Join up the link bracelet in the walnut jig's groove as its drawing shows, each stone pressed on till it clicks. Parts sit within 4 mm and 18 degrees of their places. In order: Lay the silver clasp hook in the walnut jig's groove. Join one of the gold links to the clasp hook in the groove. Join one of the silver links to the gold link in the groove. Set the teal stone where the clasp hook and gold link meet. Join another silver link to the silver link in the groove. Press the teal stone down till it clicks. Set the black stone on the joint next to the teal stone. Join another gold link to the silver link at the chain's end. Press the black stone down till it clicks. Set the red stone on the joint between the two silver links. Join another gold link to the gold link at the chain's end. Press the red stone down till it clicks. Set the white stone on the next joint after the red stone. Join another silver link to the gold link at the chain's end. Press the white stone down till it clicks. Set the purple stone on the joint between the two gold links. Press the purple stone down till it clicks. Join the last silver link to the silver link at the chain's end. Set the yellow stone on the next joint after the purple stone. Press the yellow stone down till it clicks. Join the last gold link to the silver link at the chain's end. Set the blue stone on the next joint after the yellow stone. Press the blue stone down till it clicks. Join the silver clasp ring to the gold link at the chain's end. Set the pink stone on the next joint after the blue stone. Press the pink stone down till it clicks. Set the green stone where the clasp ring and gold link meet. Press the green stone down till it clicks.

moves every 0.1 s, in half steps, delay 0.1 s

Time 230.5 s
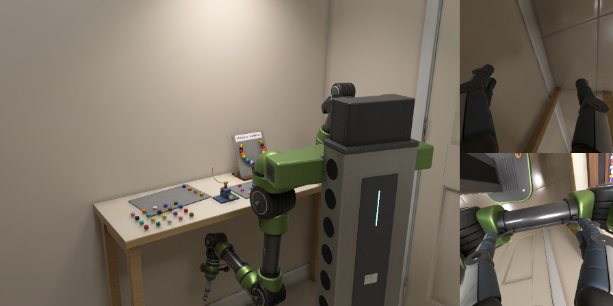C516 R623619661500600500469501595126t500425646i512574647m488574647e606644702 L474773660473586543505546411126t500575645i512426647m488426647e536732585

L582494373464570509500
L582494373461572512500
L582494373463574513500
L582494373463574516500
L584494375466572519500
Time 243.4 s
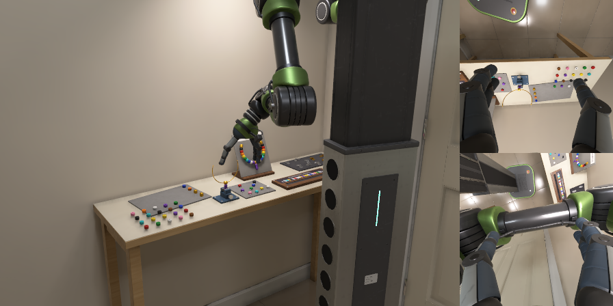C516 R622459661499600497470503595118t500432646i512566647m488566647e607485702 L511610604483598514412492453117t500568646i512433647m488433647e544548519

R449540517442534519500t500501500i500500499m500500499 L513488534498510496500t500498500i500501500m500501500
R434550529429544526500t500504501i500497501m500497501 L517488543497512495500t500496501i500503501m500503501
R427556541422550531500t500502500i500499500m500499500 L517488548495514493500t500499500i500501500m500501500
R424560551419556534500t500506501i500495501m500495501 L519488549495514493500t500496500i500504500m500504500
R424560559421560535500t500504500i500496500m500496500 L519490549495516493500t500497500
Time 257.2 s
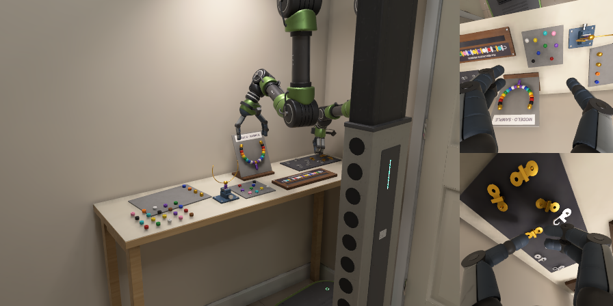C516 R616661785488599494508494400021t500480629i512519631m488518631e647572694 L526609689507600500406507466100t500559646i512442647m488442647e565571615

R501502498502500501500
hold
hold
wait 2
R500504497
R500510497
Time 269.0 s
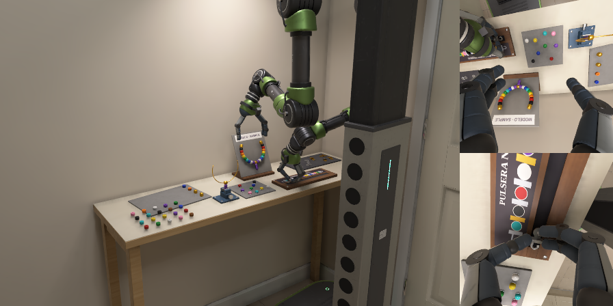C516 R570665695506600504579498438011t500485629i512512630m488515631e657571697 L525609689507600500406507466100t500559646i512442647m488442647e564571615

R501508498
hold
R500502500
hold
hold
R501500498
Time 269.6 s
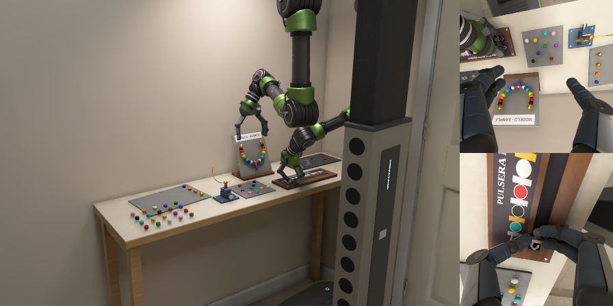C516 R570667695506600504579498438011t500485629i512512630m488515631e656571697 L525609689507600500406507466100t500559646i512442647m488442647e564571615

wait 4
R503500497
Rt500501500
Rm500499500
Rt500499500i500501500m500501500
Rt500498500i500503500m500502500
Rt500496500i500504500m500503500
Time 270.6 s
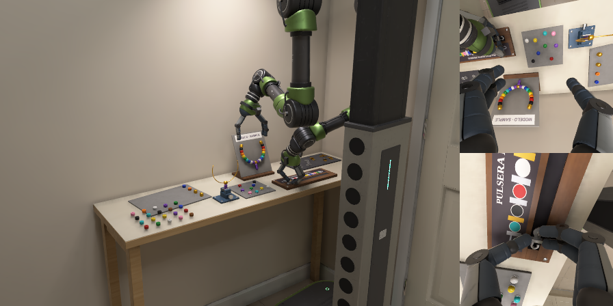C516 R570667694506600504579498438013t500484629i512513630m488516631e656571697 L526609689507600500406507466100t500559646i512442647m488442647e564571615

hold
hold
Rt500498500
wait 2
R500498500
R500496500t500499501
R500492500t500500501i500501500
R501486498
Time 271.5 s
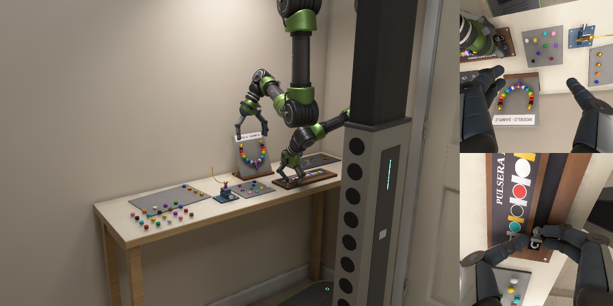C516 R570667694506600504579498438020t500480629i512516630m488518631e656571697 L526609689507600500406507466100t500559646i512442647m488442647e564571615

R501482498i500502501
R501478498
R503478500
R501482498
R501486498
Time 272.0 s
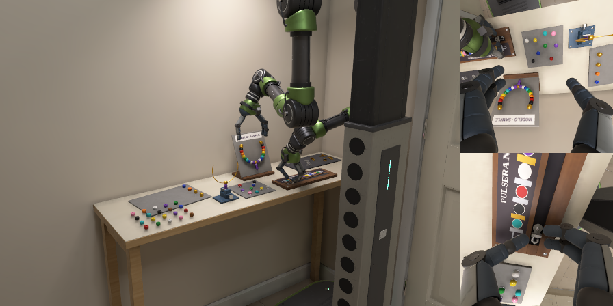C516 R570663694506600504579498438020t500481629i512518630m488518631e657571697 L526609689507600500406507466100t500559646i512442647m488442647e564571615

R501492498
hold
hold
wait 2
R503496505500502500500
R507490514500506500500
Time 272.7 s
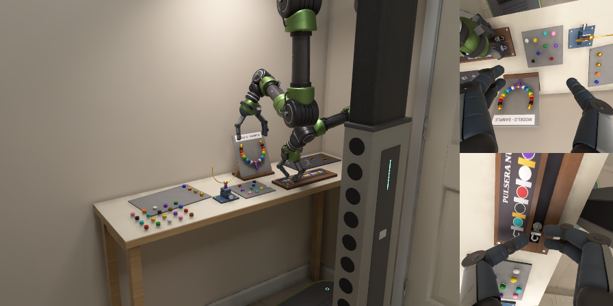C516 R570661695506600504578498438020t500481629i512518631m488518631e658571697 L526609689507600500406507466100t500559646i512442647m488442647e564571615

R517486535500518500500
R528486560500534500500
R544488591500550500500
R557488616500564500500
R564488632500572500500
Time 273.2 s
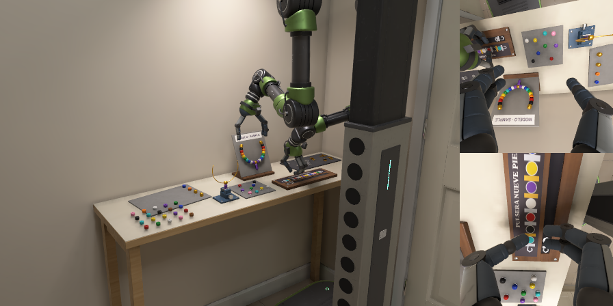C516 R577659709507600501559497419020t500481629i512518631m488518631e663570695 L526609689507600500406507466100t500559646i512442647m488442647e564571615

R566490639502576501500
R568494640503576500500
R567496642503576500500
R567498642503576500500
R567500642503578500500
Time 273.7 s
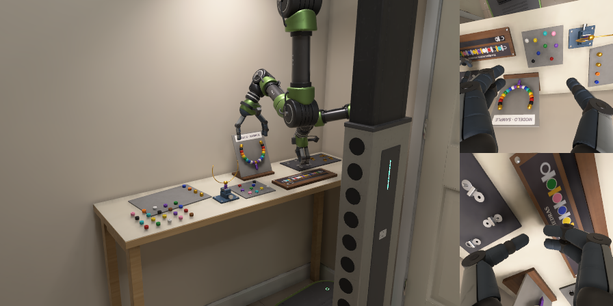C516 R590657737506600497511496401020t500481629i512518631m488518631e663570689 L526609689507600500406507466100t500559646i512442647m488442647e565571615

R568504643503578500500
R568506643504578498500
R567510642504576498500
R565512635504574498500
R556512617503564500500
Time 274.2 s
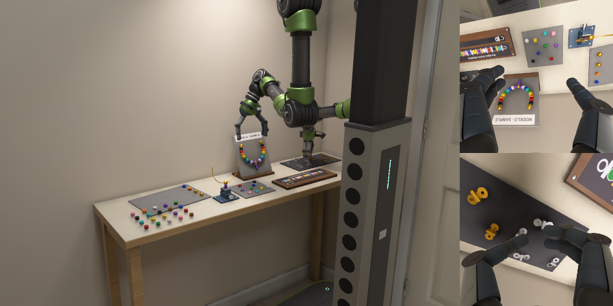C516 R604659768504600495454497411020t500481629i512518631m488518631e649572693 L526609689507600500406507466100t500559646i512442647m488442647e565571615

R547512597503552500500
R531512563503534500500
R517510535503520497500
R507506514
hold
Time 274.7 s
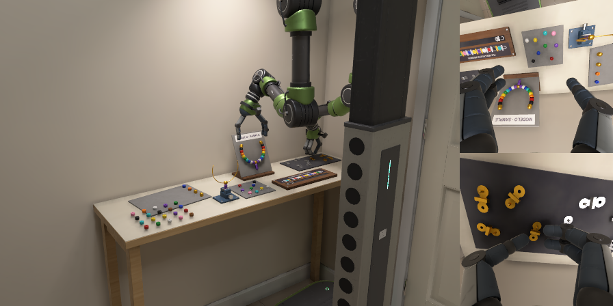C516 R612662784502600495429498430020t500481629i512518631m488518631e639571707 L526609689507600500406507466100t500559646i512442647m488442647e565571615

hold
hold
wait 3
R501504498
R501510498
R503516497499498502500
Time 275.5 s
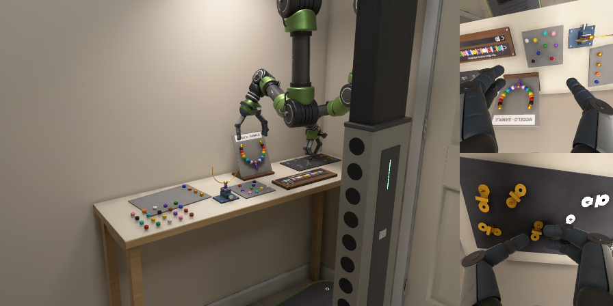C516 R612662785503600495429499430020t500481629i512518631m488518631e639571708 L526609689507600500406507466100t500559646i512442647m488442647e565571615

R503522497
R503524497
R501522498
R501516498
R500510500
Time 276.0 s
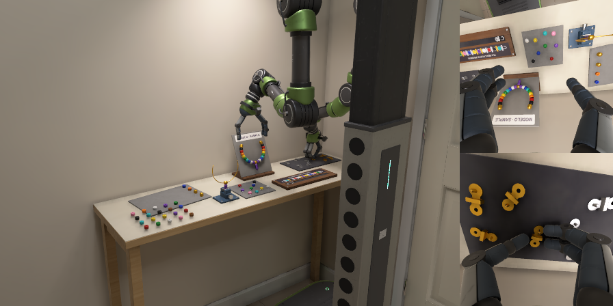C516 R612667784502600494430498429020t500481629i512518631m488518631e638570710 L526609689507600500406507466100t500559646i512442647m488442647e565571615

hold
R500502497
hold
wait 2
Rt500505500i500495500m500495500
R501502498
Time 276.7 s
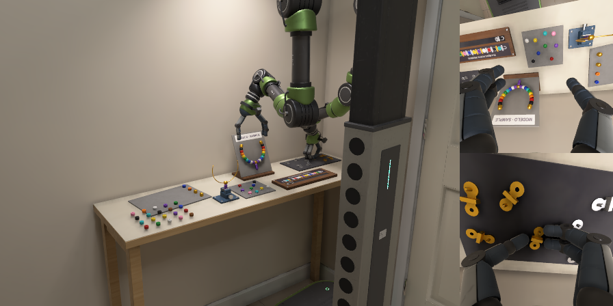C516 R612668784502600495430498429020t500481629i512518631m488518631e637570710 L526609689507600500406507466100t500559646i512442647m488442647e565571615

hold
Rt500502499i500499499m500498499
R501502496t500502499i500499499m500498498
Rt500503499i500499499m500497498
hold
hold
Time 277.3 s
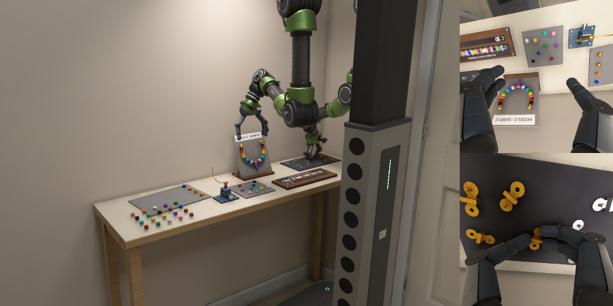C516 R612669785502600495430498429012t500485629i512513630m488514631e637570710 L526609689507600500406507466100t500559646i512442647m488442647e565571615

R500498497
R500492497
R500484497
R501476498
R501474498
R500472500
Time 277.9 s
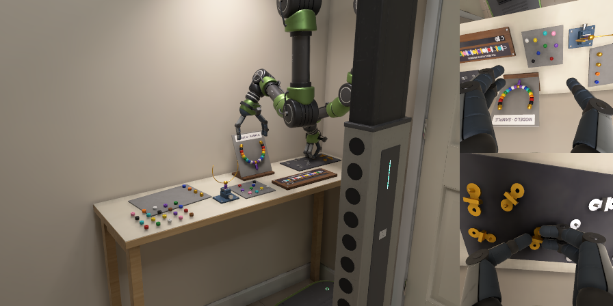C516 R612667784502600495430498429012t500485629i512513630m488515631e638570709 L526609689507600500406507466100t500559646i512442647m488442647e565571615

R501476498
R501482498
hold
hold
hold
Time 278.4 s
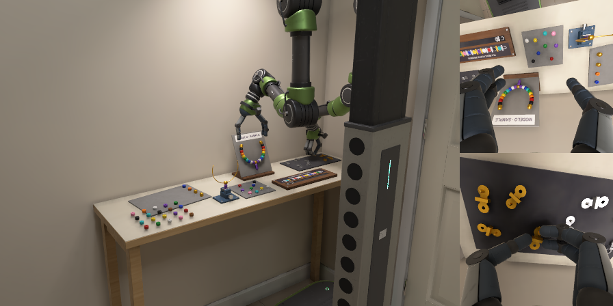C516 R612662784502600495430498429012t500485629i512513630m488515631e639571707 L526609689507600500406507466100t500559646i512442647m488442647e565571615

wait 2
R498494493502498501500
R493488484502492501500
R485486459500476500500
R474484431500460500500
R459486396500440500500
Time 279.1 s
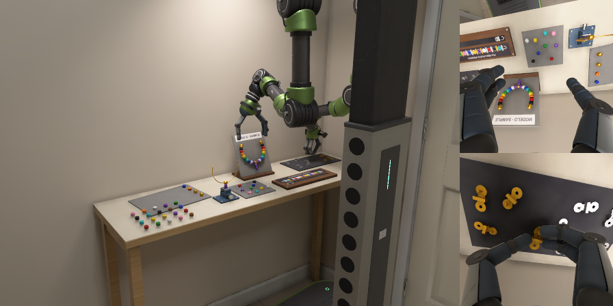C516 R610660779503600495438498421012t500485629i512513630m488515631e642572701 L526609689507600500406507466100t500559646i512442647m488442647e565571615

R447486370500424500500
R443488353500414500500
R441490346500410500500
R439494345499408502500
R438498344499408502500
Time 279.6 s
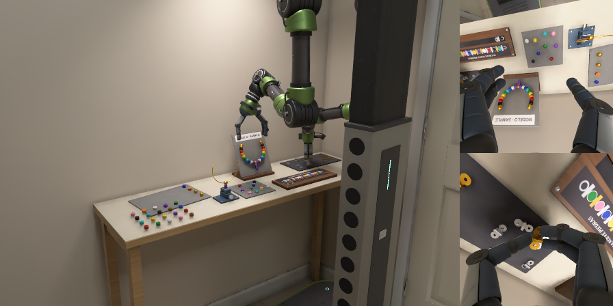C516 R597658748506600499496499400012t500485629i512513630m488515631e660571686 L526609689507600500406507466100t500559646i512442647m488442647e565571615

R438502344499408502500
R439506342497408503500
R439510345497408503500
R441514349496412502500
R449516368497422500500
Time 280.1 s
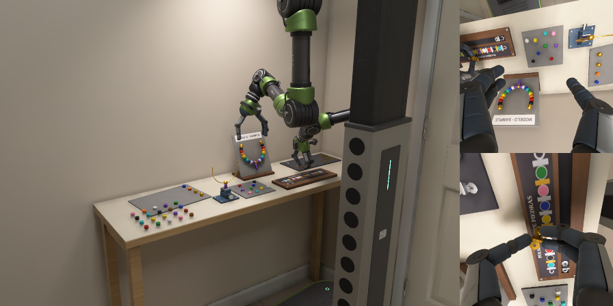C516 R585659718506600503556499417012t500485629i512513630m488515631e670569691 L526609689507600500406507466100t500559646i512442647m488442647e565571615

R458516392497438500500
R472514427497458500500
R482514456496476502500
hold
R496504492499496502500
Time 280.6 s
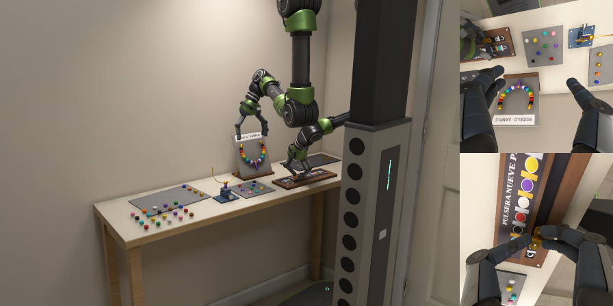C516 R578662700505600504582498443012t500485629i512513630m488515631e667569698 L525609689507600500406507466100t500559646i512442647m488442647e565571615

hold
R501500498
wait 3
R498502496
R494504495
R489508491
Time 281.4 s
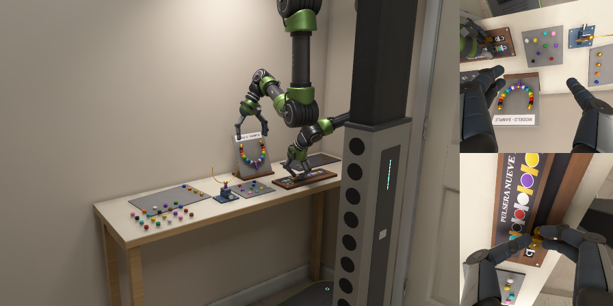C516 R577663699504600503583498444012t500485629i512513630m488515631e667570698 L526609689507600500406507466100t500559646i512442647m488442647e564571615

R486512491
R489514491
R492514494
R495510496
R498510499
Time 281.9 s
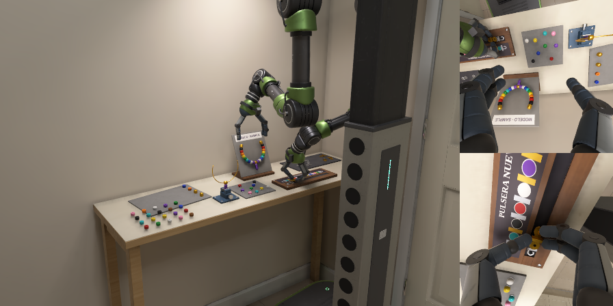C516 R575666698504600503583498444012t500485629i512513630m488515631e663570698 L525609689507600500406507466100t500559646i512442647m488442647e564571615

hold
R501506498
hold
hold
hold
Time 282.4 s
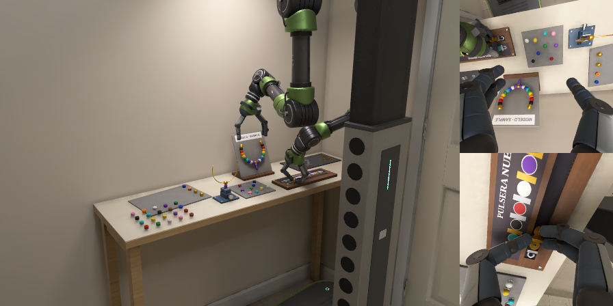C516 R575667698504600503583498444012t500485629i512513630m488515631e662571697 L526609689507600500406507466100t500559646i512442647m488442647e564571615

R501500498
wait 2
Rt500501499m500498499
Rt500501500m500499500
Rt500498500i500502500m500502500
Rt500497500i500503500m500503500
Rt500496500i500504500m500503500
hold
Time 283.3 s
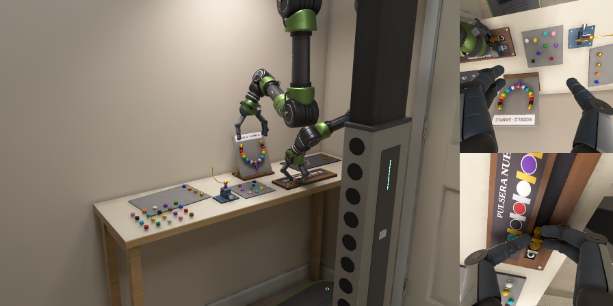C516 R575667698504600503583498444015t500483629i512515630m488517631e662571698 L526609689507600500406507466100t500559646i512442647m488442647e564571615

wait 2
Rt500499501
hold
R501498498t500499501
R501496498
R501490498
R500484500
R500480500i500501501
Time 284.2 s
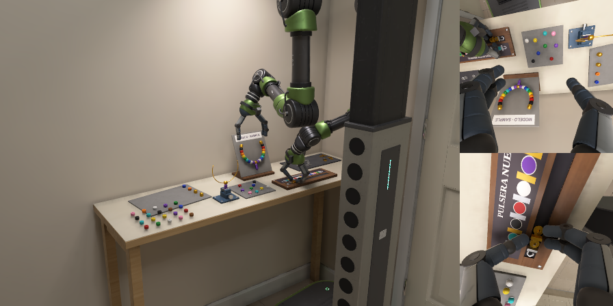C516 R575666697504600503583498444020t500481629i512517630m488518631e663570698 L526609689507600500406507466100t500559646i512442647m488442647e564571615

R500478500
R503480500
R501484498
R501490498
hold
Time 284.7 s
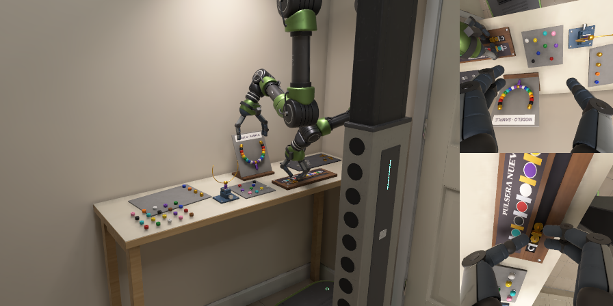C516 R575662698504600503583498444020t500481629i512518630m488518631e664570698 L526609689507600500406507466100t500559646i512442647m488442647e564571615

R501496498
hold
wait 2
R503496503500504500500
R504490508500508500500
R508486525500522500500
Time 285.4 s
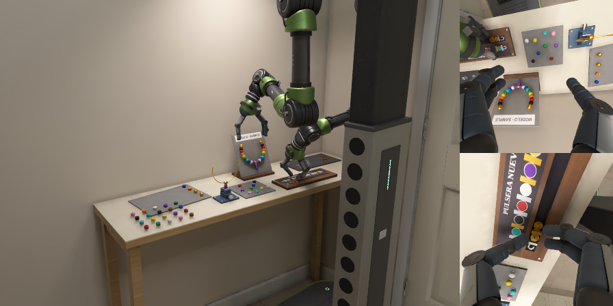C516 R575661698504600503582498444020t500481629i512518630m488518631e665570698 L526609689507600500406507466100t500559646i512442647m488442647e564571615

R512486544500538500500
R519486568500558500500
R524486583500572500500
R528488594500580500500
R529492600501584498500
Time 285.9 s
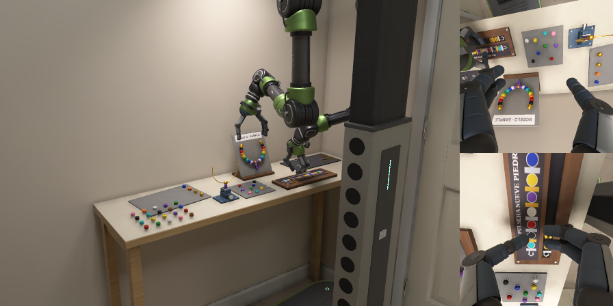C516 R578658708505600501561498421020t500481629i512518630m488518631e666570695 L526609689507600500406507466100t500559646i512442647m488442647e564571615

R529496602503588500500
R529498602503588500500
R531502604503588500500
R529506602501588498500
R529510602501588498500
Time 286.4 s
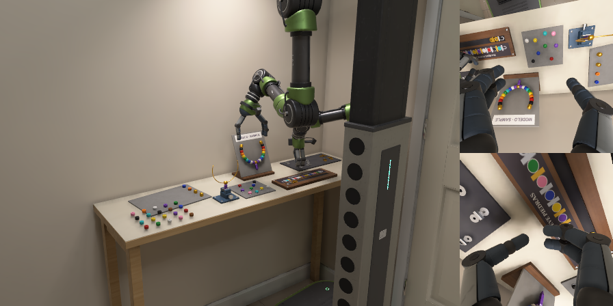C516 R584658731504600497500497400020t500481629i512518630m488518631e659571691 L526609689507600500406507466100t500559646i512442647m488442647e565571615

R528512597501584498500
R525514586501572498500
R520514569501560498500
R514514546501540498500
R511512525501524498500
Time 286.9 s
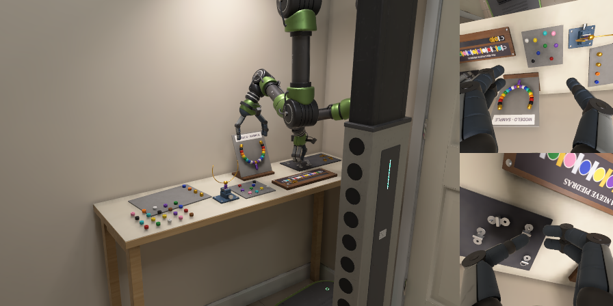C516 R589661751502600495444497417020t500481629i512518630m488518631e645572696 L525609689507600500406507466100t500559646i512442647m488442647e565571615

R505508509
hold
hold
hold
hold
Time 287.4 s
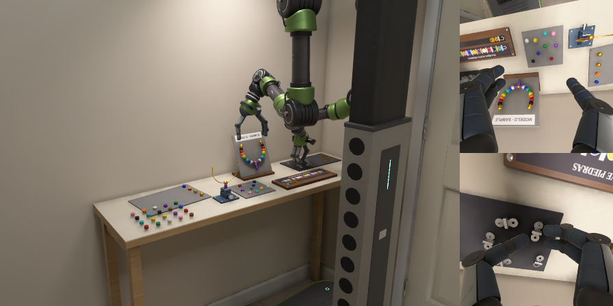C516 R590662754503600495436498423020t500481629i512518630m488518631e642572698 L526609689507600500406507466100t500559646i512442647m488442647e565571615

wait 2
R501504498
R501510498
R501516498
R501522496
R500522497
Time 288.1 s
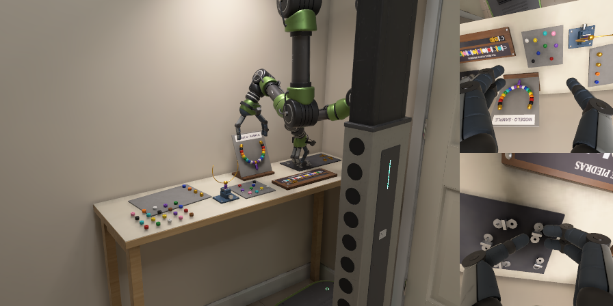C516 R590664754503600495436498423020t500481629i512518630m488518631e642572698 L526609689507600500406507466100t500559646i512442647m488442647e565571615

R503522497
R501516498
R501512498
hold
hold
